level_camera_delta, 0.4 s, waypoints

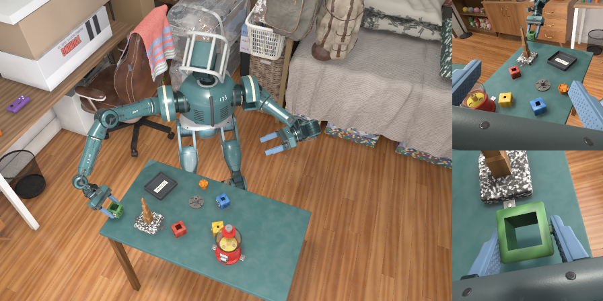R -502 1467 906, 63 74 -24, -34 -1 -94, 56. L 172 1165 1038, -93 29 -21, -9 36 93, 110. Base. Camera 1553, 0 76 66, 100 0 0

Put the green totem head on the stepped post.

R529341530501493504489 L500500500 B500500500
